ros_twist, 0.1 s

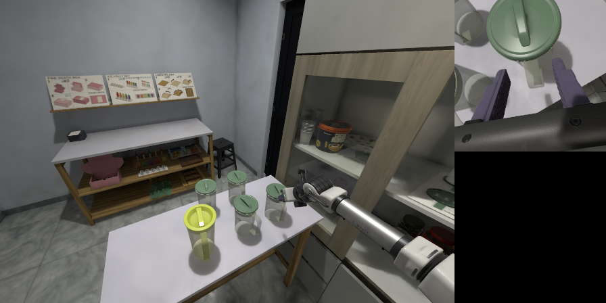R 831 -95 963, 59 23 -77, 37 -93 0, 50. Base. Head 14 29. Camera 258 23 1472, 85 22 -48, 25 -97 0

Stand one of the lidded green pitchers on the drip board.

twist: {linear: {x: 0.014, y: 0.002, z: -0.162}, angular: {x: -0.09, y: -0.01, z: -0.07}}
gripper: {position: 0.050}
cmd_vel: {linear: {x: 0.000, y: 0.000}, angular: {z: 0.00}}
head: {pan: 0.00, tilt: 0.00}
